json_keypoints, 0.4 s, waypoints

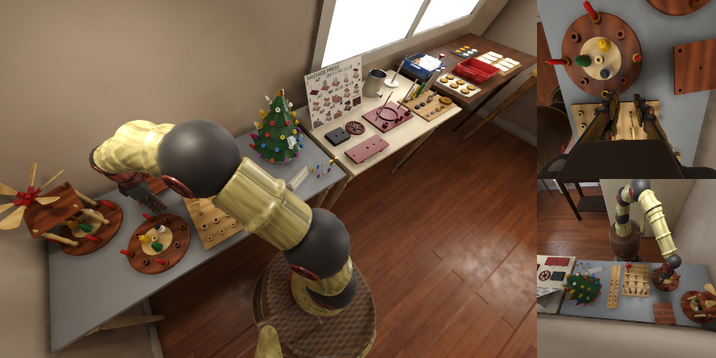R 510 435 898, 0 0 -100, 99 17 0, 28. Base. Camera 42 170 1589, 50 -21 -84, -38 -92 1
{"arm": {"points": [509.6, 435.4, 1018.3, 486.5, 431.2, 898.2, 533.6, 439.1, 898.4]}, "base": [0.0, 0.0, 0.000]}

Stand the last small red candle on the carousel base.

{"arm": {"points": [471.1, 276.2, 1020.1, 447.6, 271.2, 900.1, 494.7, 279.2, 900.1]}, "base": [-0.1, -0.1, 0.000]}
